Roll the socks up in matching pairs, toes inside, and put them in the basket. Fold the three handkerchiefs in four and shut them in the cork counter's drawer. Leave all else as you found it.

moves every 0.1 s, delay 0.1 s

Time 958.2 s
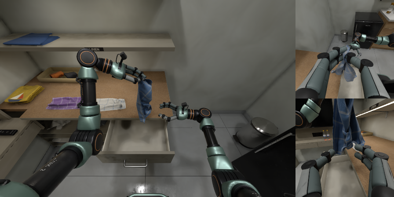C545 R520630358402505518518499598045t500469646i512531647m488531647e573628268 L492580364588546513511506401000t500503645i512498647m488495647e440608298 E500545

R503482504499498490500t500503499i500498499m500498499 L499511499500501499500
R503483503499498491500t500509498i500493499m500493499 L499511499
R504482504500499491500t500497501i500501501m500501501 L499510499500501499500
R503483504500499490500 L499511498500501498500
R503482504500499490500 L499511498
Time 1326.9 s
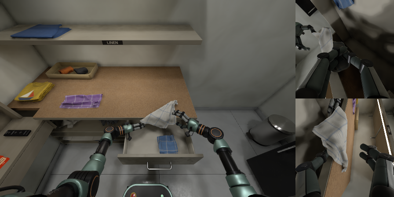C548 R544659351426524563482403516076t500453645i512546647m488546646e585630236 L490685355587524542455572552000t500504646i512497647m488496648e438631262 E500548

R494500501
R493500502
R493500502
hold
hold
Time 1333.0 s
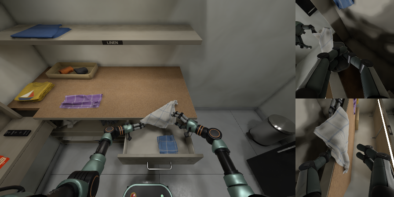C548 R543661351426524563482403516056t500463645i512537647m488536646e584630236 L490685355587524542455572552000t500504646i512497647m488496648e438631262 E500548

R500502499t500505500i500495500m500495500
R500502499t500505500i500495500m500495500
R501502498t500505500i500495500m500495500
R501502499t500505500i500494500m500495500
R500502499t500505500i500494500m500495500
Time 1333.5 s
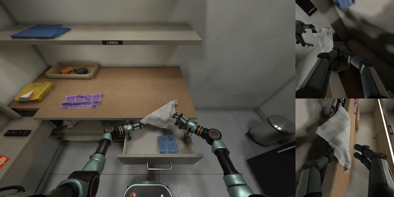C548 R544662351426524563482403516043t500470645i512530647m488530646e583631237 L490685355587524542455572552000t500504646i512497647m488496648e438631262 E500548

R500502499t500505500i500494500m500495500
R500502499t500505500i500494500m500495500
R500502499t500505500i500494500m500495500
R500502498t500505500i500494500m500495500
R500502498t500505500i500494500m500495500
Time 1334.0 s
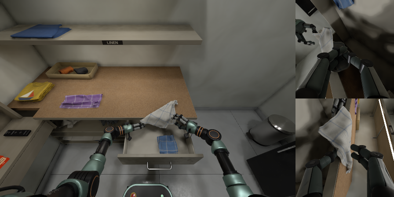C548 R544664351426524563482403516028t500477645i512521647m488523646e583631237 L490685355587524542455572552000t500504646i512497647m488496648e438631262 E500548

R500503499t500505500i500494500m500495500
R500502499t500505500i500494500m500495500
R500502499t500505500i500494500m500495500
R500502498t500505500i500494500m500495500
R500502499t500505500i500494499m500495500
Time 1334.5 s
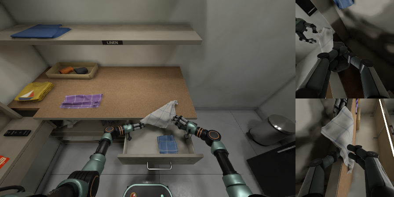C548 R544666351426524563482403516011t500485645i512512647m488515646e583631237 L490685355587524542455572552000t500504646i512497647m488496648e438631262 E500548

R500502499t500505500i500494499m500495500
R500502499t500505500i500494500m500495500
R500502499t500505500m500495500
R501502499t500505500i500495500m500495500
R501502499t500505500i500494500m500495500
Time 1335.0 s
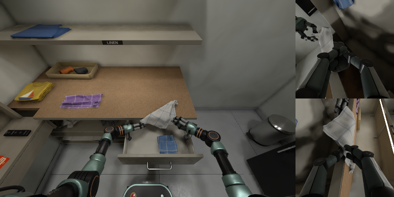C548 R544667350426524563482403516000t500492646i512505647m488508647e582631237 L490685355587524542455572552000t500504646i512497647m488496648e438631262 E500548

Rt500505500m500495500
Rt500506500i500495499m500494500
R499499499t500503498m500498499
Rt500513493i500488494m500490495
Rt500523487i500481490m500483491
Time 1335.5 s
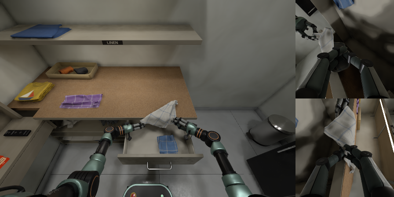C548 R544668350426524563482403516000t500493647i512505649m488505648e582631237 L490685355587524542455572552000t500504646i512497647m488496648e438631262 E500548

Rt500528483i500476487m500479489
hold
hold
hold
hold
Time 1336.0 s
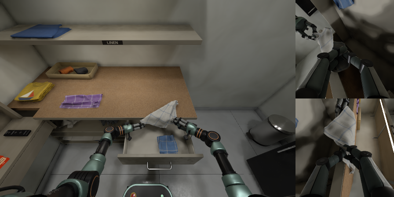C548 R544668350426524563482403516000t500497645i512503648m488502646e582631237 L490685355587524542455572552000t500504646i512497647m488496648e438631262 E500548

hold
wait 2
R500498498 L499496496498498499500
R501498497500500499500 L499494493495496498500
R501498496499500499500 L499493491493496498500
R501498496 L499492491493496498500
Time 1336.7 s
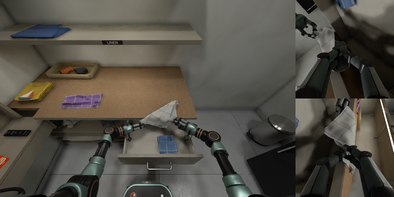C548 R545668350426525563481403516000t500497645i512503648m488502646e583631237 L489684354586525544454575547000t500504646i512497647m488496648e439632258 E500548

R501498497499500499500 L499492492494496498500
R501498497 L499493492494496497500
R501498497 L499493492494496497500
R501498497499499499500 L499492492493495497500
R500497497499499498500 L498489493492494497500
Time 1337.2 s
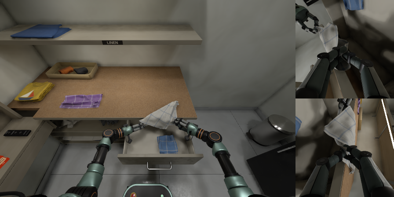C548 R545667349427527562480404517000t500497645i512503648m488502646e584630235 L489680350584527547454582534000t500504646i512497647m488497648e439634250 E500548

R500495497499499498500 L497486494490494497500
R499494496498499498500 L496485495489494496500t500475484
R499493497498499498500 L496484496489493496500
R499494497498499498500 L496485496489493496500
R499494497498499498500 L497485496489494496500
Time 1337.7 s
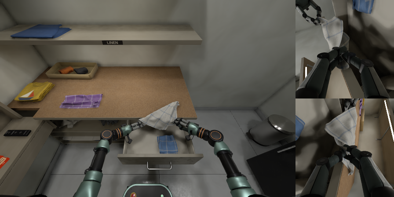C548 R545665347426532560475405520000t500497645i512503648m488502646e586630234 L487673347579532552457590510000t500504645i512497647m488498647e440635240 E500548

R499494497498499498500 L497485496489494496500
R499494497499499497500 L497484496489493496500
R499494497499499497500 L497485496489493496500
R499493497498500498500 L496484496489493496500
R498491498494502500500 L496484497489493496500
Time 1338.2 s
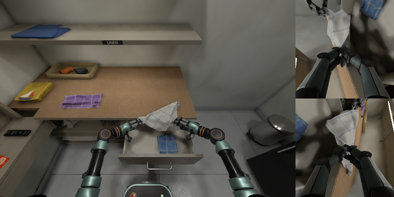C548 R545663346427537558471407522000t500497645i512503648m488502646e587629234 L486666346576537554463592489000t500503645i512497647m488498647e441635236 E500548

R496487500491503502500 L495483500488493496500
R495485500489504503500 L495483501487494496500
R495484501488504503500 L494482501486494496500
R496485500489504503500 L494482501487493496500
R496485500489505503500 L494482501487493496500
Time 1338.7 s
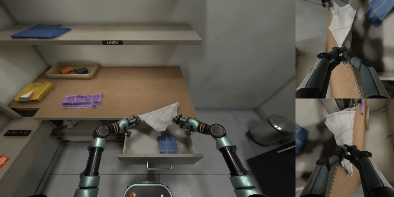C548 R543656346429545555477412542000t500497645i512503648m488502646e588629235 L483657346572545553473588462000t500503645i512497647m488498647e441635236 E500548

R496484500489505502500 L495483501487494496500
R495484501489504502500 L494482501487494496500
R495485501488504503500 L494483501487493496500
R495485500488505504500 L494483501487493495500
R495484500490508505500 L494484500488491494500
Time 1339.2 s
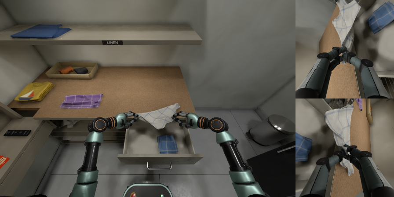C548 R541648347431552551486422561000t500497645i512504648m488502646e588629239 L480648347569552550485578440000t500503645i512497647m488498647e439635240 E500548

R494486500491510507500 L494485500490489492500
R494486500491512509500 L494486500491488491500
R494486500492512509500 L494486500492488491500
R494487500492512508500 L494487501492488492500
R494487500492512508500 L495487501492488492500
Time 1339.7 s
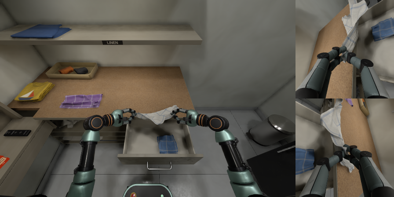C548 R538642348434551556507431572000t500497645i512504648m488502646e586630238 L477642348566551555507569428000t500503645i512497647m488499647e438635240 E500548

R494486501491512509500 L494486500491487491500
R494486501491512509500 L494486500491487491500
R494486500491513508500t500524485 L494486500492488492500
R494486500492513508500 L494487500492488492500
R494486500492512509500 L494486500492488491500
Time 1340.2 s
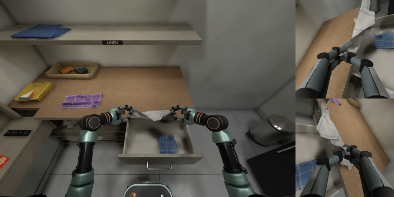C548 R535635348441551562536448577000t500498645i512504648m488501646e579632238 L474635349560551562535552422000t500503645i512497647m488499647e438635239 E500548

R494485500492511508500 L495486500492488492500
R494483500495507505500 L495484500495492495500
R495482500 L495481500
R495480499 L495480500
R495480499500500500500 L495480499
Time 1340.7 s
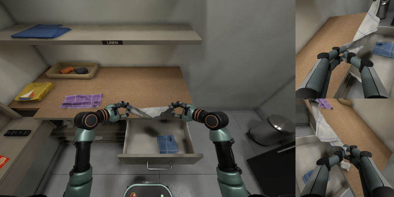C548 R533627349443551565548457576000t500498645i512504648m488501646e574633240 L471627349557551564548543424000t500503645i512497647m488499647e437635241 E500548

R495480499 L495480499
R495479499 L495479499
R495480499 L495480499
R495481499 L495481499
R497488499 L497488499
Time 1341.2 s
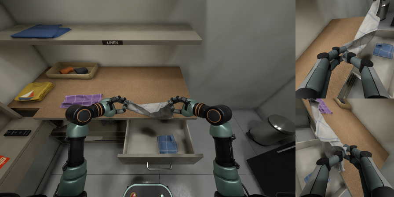C548 R530617349443551565548457576000t500498645i512504648m488501646e571633246 L469617349557551564548543423000t500503645i512497647m488499647e431634247 E500548

hold
hold
hold
hold
hold
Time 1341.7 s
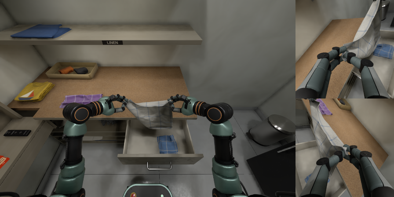C548 R530615349443551565548457576000t500498645i512504648m488501646e570633248 L468615349557551564547544423000t500503645i512497647m488499647e428633249 E500548

hold
hold
hold
hold
hold
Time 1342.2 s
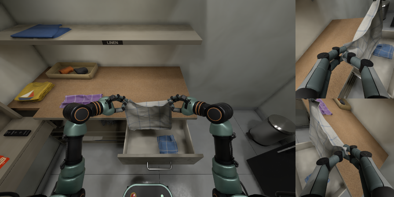C548 R530615349443551565548457576000t500498645i512504648m488501646e570633248 L468615349557551564547543423000t500503645i512497647m488499647e429633249 E500548

hold
hold
hold
hold
hold
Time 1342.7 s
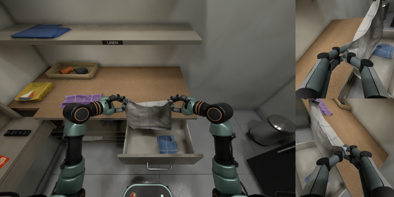C548 R530615349443551565548457576000t500498645i512504648m488501646e570633248 L468615349557551564547543423000t500503645i512497647m488499647e429633249 E500548

hold
hold
hold
hold
hold
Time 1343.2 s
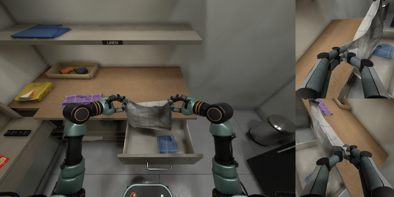C548 R530615349443551565548457576000t500498645i512504648m488501646e570633248 L468615349557551564547543423000t500503645i512497647m488499647e429633249 E500548

hold
hold
hold
hold
hold
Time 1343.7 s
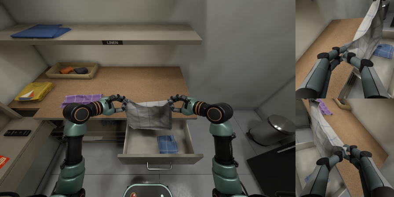C548 R530615349443551565548457576000t500498645i512504648m488501646e570633248 L468615349557551564547543423000t500503645i512497647m488499647e429633249 E500548

hold
hold
hold
hold
hold
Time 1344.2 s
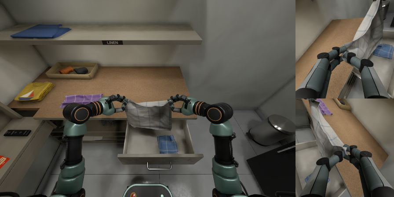C548 R530615349443551565548457576000t500498645i512504648m488501646e570633248 L468615349557551564547543423000t500503645i512497647m488499647e429633249 E500548

hold
hold
hold
hold
hold
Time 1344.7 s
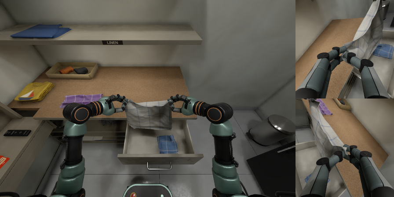C548 R530615349443551565548457576000t500498645i512504648m488501646e570633248 L468615349557551564547543423000t500503645i512497647m488499647e429633249 E500548

hold
hold
hold
hold
hold
